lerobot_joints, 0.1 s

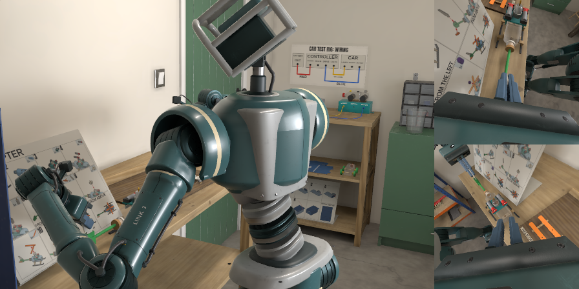R joints 75 51 -66 128 -89 60 -3, 379 -38 1063, 15 69 -71, 98 -21 1, 12. L joints -23 48 34 125 -79 92 -57, 306 306 958, 19 -69 -70, -96 -27 0, 2. Torso joints 403. Base. Camera -637 902 1423, 64 -73 -24, -75 -66 2
{"right_j1.pos": 75.0, "right_j2.pos": 50.6, "right_j3.pos": -66.4, "right_j4.pos": 128.2, "right_j5.pos": -88.8, "right_j6.pos": 60.2, "right_j7.pos": -2.6, "right_grip.pos": 11, "left_j1.pos": -22.6, "left_j2.pos": 48.3, "left_j3.pos": 34.5, "left_j4.pos": 125.0, "left_j5.pos": -79.3, "left_j6.pos": 92.1, "left_j7.pos": -56.9, "left_grip.pos": 2, "t1.pos": 403.4, "forward.pos": 0.0, "left.pos": 0.0, "turn_left.pos": 0.0}

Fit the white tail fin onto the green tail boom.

{"right_j1.pos": 75.0, "right_j2.pos": 50.5, "right_j3.pos": -66.4, "right_j4.pos": 128.2, "right_j5.pos": -88.8, "right_j6.pos": 60.2, "right_j7.pos": -2.6, "right_grip.pos": 11, "left_j1.pos": -22.6, "left_j2.pos": 48.3, "left_j3.pos": 34.5, "left_j4.pos": 125.0, "left_j5.pos": -79.3, "left_j6.pos": 92.1, "left_j7.pos": -56.9, "left_grip.pos": 14, "t1.pos": 403.4, "forward.pos": 0.0, "left.pos": -0.3, "turn_left.pos": 0.0}
